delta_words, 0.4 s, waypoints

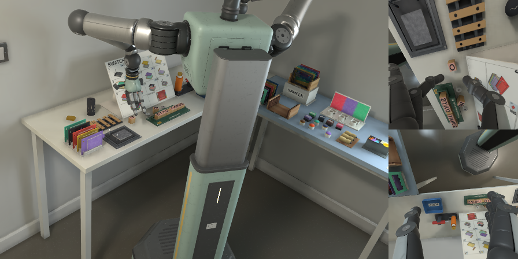R 284 709 1830, 0 100 0, -66 0 -76, 126, tips 0 -75 145, 23 74 147, 0 74 147, -23 74 147. L -164 970 1666, 4 100 1, -53 2 85, 36, tips 0 28 145, 23 -101 131, 0 -26 147, -23 -98 133. Base. Camera 1074, 8 54 84, 99 -15 0

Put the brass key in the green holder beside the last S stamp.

R left 1 tipaway 0i500500500 L left 155 up 12 near 45 tipnear 1 cw 23 tipright 9t500500500i500498498m500500500r500496496 B500500500
